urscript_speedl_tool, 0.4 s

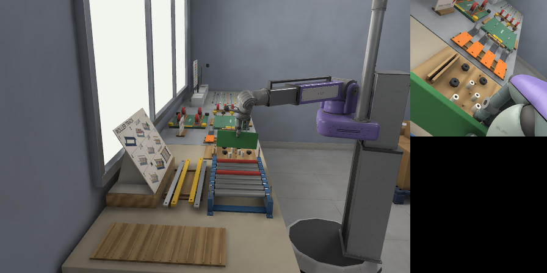R 170 443 1488, -6 100 0, 6 0 100, 3, tips 15 37 122, 24 55 121, 7 56 122, -8 28 65, -17 31 57. Base. Camera 633, 0 29 96, 100 -1 0

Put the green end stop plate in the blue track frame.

speedl(in_tool([-0.003, -0.003, 0.080, -0.01, 0.00, 0.01]), a=5)
rq_move(255)
set_thumb([0.000, 0.000, 0.000])
set_index([0.000, 0.000, 0.000])
set_middle([0.000, 0.000, 0.000])
set_ring([0.000, 0.000, 0.000])
set_little([0.000, 0.000, 0.000])
set_base([0.000, 0.000, 0.000])
